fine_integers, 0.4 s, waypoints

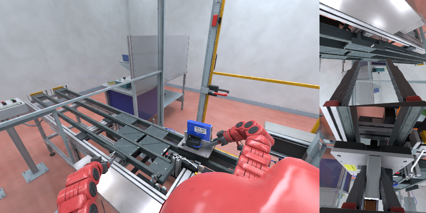R 271 -779 111, 67 -1 -74, 1 100 0, 25. L 624 -323 168, 55 -61 -56, 74 67 0, 56. Head -55 27. Camera 135 -81 705, 51 -73 -46, -82 -57 0
27116,-77907,11096,112,24064,-42,2495,62419,-32272,16841,8971,20178,-4740,5600,-9609,4714

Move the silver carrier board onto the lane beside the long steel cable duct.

42935,-75605,10974,1427,23574,-625,45,62382,-32189,16810,8957,20177,-4743,5600,-9593,4738
